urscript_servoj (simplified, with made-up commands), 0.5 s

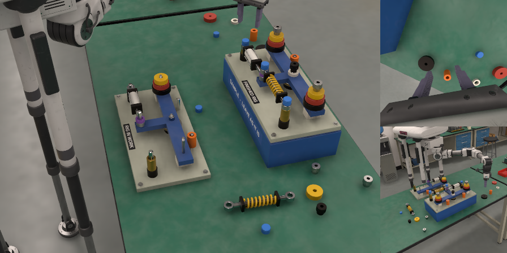R joints -36 95 87 75 86 95 111, 848 -15 907, -1 0 -100, -50 87 0, 54. Torso joints 587. Base. Camera -87 -1272 1837, 36 65 -67, 87 -49 -1
servoj([-0.6363, 1.6576, 1.5148, 1.3137, 1.4926, 1.6518, 1.9343])
rq_move(129)
set_torso([0.587])
set_base([0.000, 0.000, 0.0000])

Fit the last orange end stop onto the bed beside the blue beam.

servoj([-0.5526, 1.6068, 1.5622, 1.0637, 1.5402, 1.5989, 2.1058])
rq_move(143)
